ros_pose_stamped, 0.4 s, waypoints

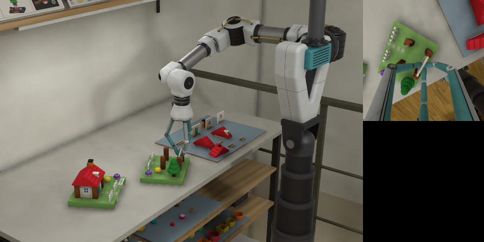R 402 185 72, 1 0 -100, -85 -53 -1, 2, tips 0 -10 199, 5 3 199, -3 4 198. Base. Camera -922 1676 1001, 62 -69 -37, -75 -66 0
pose: {position: {x: 0.4020, y: 0.1851, z: 0.0724}, orientation: {x: -0.874, y: 0.486, z: -0.004, w: 0.002}}
gripper: {position: 0.0015}
thumb: {thumb_x: 0.0000, thumb_y: -0.0104, thumb_z: 0.1988}
index: {index_x: 0.0053, index_y: 0.0035, index_z: 0.1986}
middle: {middle_x: -0.0031, middle_y: 0.0036, middle_z: 0.1984}
base: {forward: 0.0000, left: 0.0000, turn_left: 0.000}

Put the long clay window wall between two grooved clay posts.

pose: {position: {x: 0.4018, y: 0.1857, z: 0.0643}, orientation: {x: -0.874, y: 0.486, z: -0.004, w: 0.003}}
gripper: {position: 0.0059}
thumb: {thumb_x: 0.0000, thumb_y: 0.0019, thumb_z: 0.1947}
index: {index_x: -0.0091, index_y: -0.0055, index_z: 0.1918}
middle: {middle_x: 0.0117, middle_y: -0.0072, middle_z: 0.1905}
base: {forward: 0.0000, left: 0.0001, turn_left: 0.000}
